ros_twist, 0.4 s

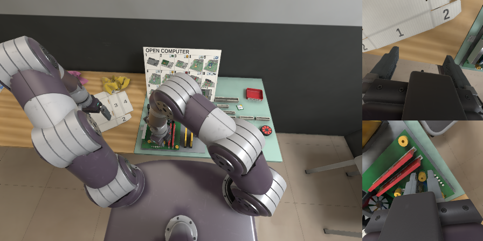R 295 112 49, -1 -1 -100, -88 47 0, 21. L 369 426 152, 1 0 -100, 0 -100 0, 94. Base. Camera 8 6 807, 48 2 -88, 5 -100 0

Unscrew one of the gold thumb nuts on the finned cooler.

right_twist: {linear: {x: 0.000, y: -0.001, z: -0.007}, angular: {x: 0.01, y: 0.00, z: 0.01}}
right_gripper: {position: 0.021}
left_twist: {linear: {x: 0.000, y: 0.000, z: 0.000}, angular: {x: 0.00, y: 0.00, z: 0.00}}
left_gripper: {position: 0.094}
cmd_vel: {linear: {x: 0.000, y: 0.000}, angular: {z: 0.000}}
